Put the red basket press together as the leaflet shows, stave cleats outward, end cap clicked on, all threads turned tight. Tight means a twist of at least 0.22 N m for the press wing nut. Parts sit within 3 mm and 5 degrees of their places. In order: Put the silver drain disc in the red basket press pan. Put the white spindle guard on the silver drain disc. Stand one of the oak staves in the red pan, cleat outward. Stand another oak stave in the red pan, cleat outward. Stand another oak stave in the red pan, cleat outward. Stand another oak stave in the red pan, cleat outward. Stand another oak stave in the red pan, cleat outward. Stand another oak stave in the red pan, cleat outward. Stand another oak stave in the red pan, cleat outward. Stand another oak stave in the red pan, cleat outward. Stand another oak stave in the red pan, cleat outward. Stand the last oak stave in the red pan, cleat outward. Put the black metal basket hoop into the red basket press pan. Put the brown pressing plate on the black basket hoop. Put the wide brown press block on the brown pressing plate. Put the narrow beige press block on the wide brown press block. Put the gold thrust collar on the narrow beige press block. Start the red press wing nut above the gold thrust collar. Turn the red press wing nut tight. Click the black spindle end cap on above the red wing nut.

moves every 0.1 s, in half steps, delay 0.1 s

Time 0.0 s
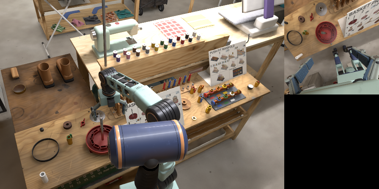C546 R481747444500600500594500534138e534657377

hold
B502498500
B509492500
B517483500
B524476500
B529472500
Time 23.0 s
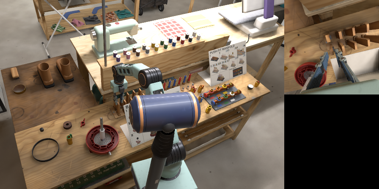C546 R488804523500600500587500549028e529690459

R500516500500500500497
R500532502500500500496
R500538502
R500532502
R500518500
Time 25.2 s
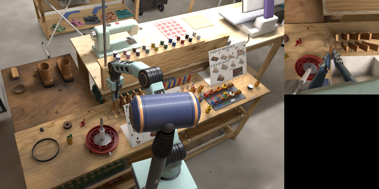C546 R480794519499600500569500572011e528686456

R439494466500432500500
R439496466498432500500
R443496465498432500500
R449498462500432500500
R452496460500434502500
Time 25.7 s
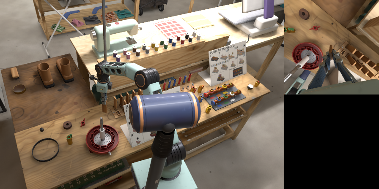C546 R464792510500600500511500599011e524688456

R457496455500432502500
R463496454500432500500
R471494450500434500500
R476496447498434500500
R482494446498432500500
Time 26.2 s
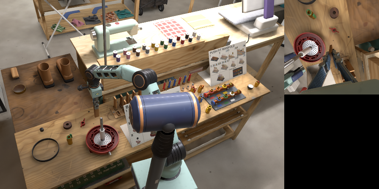C546 R453791497499600500448500586011e522688454

R486494444500432500500
R491494439500432500500
R497496436498432500500
R503496435498432500500
R506496432498434500500
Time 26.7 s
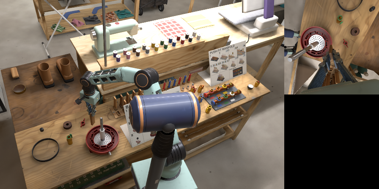C546 R449790481499600500407500536011e524684451

R506494432500434500500
R506496432500432500500
R506508432498432500500
R507520436498436500500e507502507
R504534455498456500500
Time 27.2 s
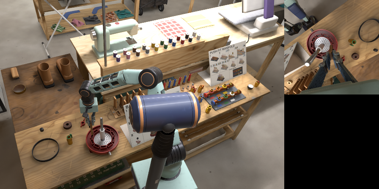C546 R451790462499600500404499472011e528679448

R502542475498476500500
R500528490
R499510496500498500500
hold
hold
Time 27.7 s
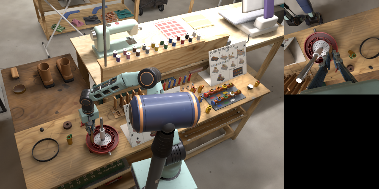C546 R452797455499600499413499451011e527682451

R502506502
R503514504
R500518502
R500516500
R500518500
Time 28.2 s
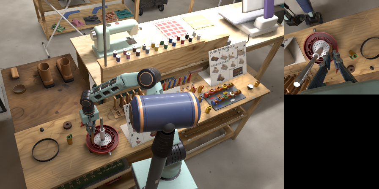C546 R452800455500600499413499451011e526683452

R500520500
R500522500
R500518500
R500512500
hold
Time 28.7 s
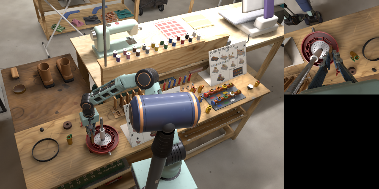C546 R452805456499600499413499451011e524685453

hold
R500502500500500500515
hold
hold
hold
